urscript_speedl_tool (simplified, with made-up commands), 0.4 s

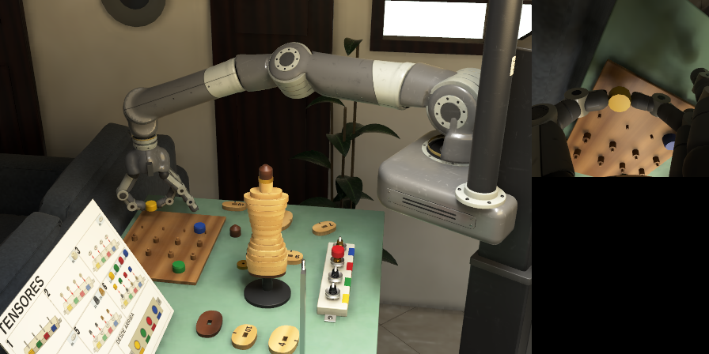R -307 946 1698, 0 100 0, 96 0 27, 25, tips 0 -26 158, 30 99 175, 0 22 160, -30 106 171. Base. Camera 981, -1 45 89, 100 1 0

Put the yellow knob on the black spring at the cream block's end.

speedl(in_tool([0.000, -0.001, -0.063, 0.00, 0.00, 0.00]), a=5)
rq_move(238)
set_thumb([0.000, 0.000, 0.000])
set_index([0.000, 0.000, 0.000])
set_middle([0.000, 0.000, 0.000])
set_ring([0.000, -0.016, 0.006])
set_base([0.000, 0.000, 0.000])
